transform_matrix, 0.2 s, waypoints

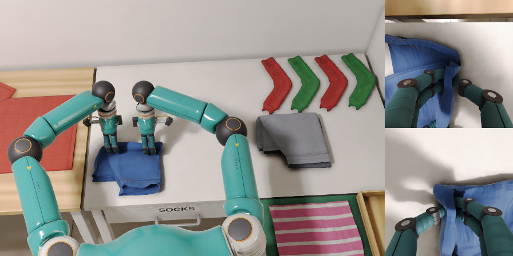R 552 -9 23, -21 2 -98, -97 8 21, 5, tips 0 -10 142, 12 13 145, -12 12 145. L 573 113 24, -19 2 -98, 98 -9 -19, 5, tips 0 11 143, 12 -11 145, -12 -12 145. Base. Camera -390 -62 1377, 59 -6 -80, -13 -99 -2
right matrix: -0.082 -0.974 -0.211 0.552 -0.997 0.079 0.020 -0.009 -0.003 0.211 -0.977 0.023; gripper: 0.005; thumb: 0.000 -0.010 0.142; index: 0.012 0.013 0.145; middle: -0.012 0.012 0.145
left matrix: 0.092 0.978 -0.187 0.573 0.996 -0.090 0.016 0.113 -0.001 -0.188 -0.982 0.024; gripper: 0.005; thumb: 0.000 0.011 0.143; index: 0.012 -0.011 0.145; middle: -0.012 -0.012 0.145
base: 0.000 0.000 0.000

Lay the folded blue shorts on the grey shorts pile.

right matrix: -0.082 -0.976 -0.200 0.550 -0.997 0.080 0.019 -0.010 -0.002 0.201 -0.980 0.032; gripper: 0.000; thumb: 0.000 -0.001 0.139; index: 0.012 0.005 0.142; middle: -0.012 0.004 0.142
left matrix: 0.091 0.980 -0.176 0.571 0.996 -0.089 0.017 0.114 0.000 -0.177 -0.984 0.033; gripper: 0.000; thumb: 0.000 0.001 0.139; index: 0.012 -0.002 0.142; middle: -0.012 -0.002 0.142
